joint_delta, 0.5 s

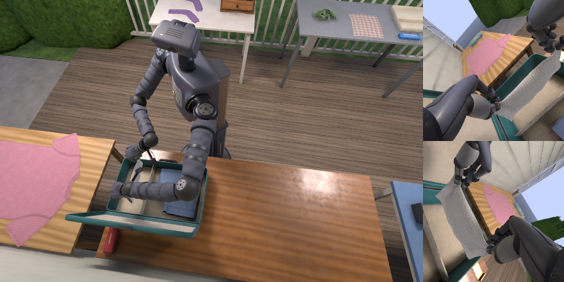R joints 48 -4 -81 93 0 -110 77, 464 90 272, 13 -21 -97, 99 -8 15, 0, tips 15 34 124, 21 48 125, 2 46 125, -13 47 122, -28 49 109. L joints 93 55 -121 94 95 -22 -11, 571 244 273, 6 0 -100, -70 71 -4, 0, tips 16 -37 125, 22 -52 126, 8 -50 126, -13 -47 122, -28 -49 109. Torso joints 875. Base. Camera 293 711 1392, -21 -41 -88, -89 46 0

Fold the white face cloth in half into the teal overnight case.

R505498502502505496499500t505533484i497481490m503491495r500500500l500501500 L508501496502508498496501t504463481i496523489m498511494r500500500l501499500 T482 B500500500
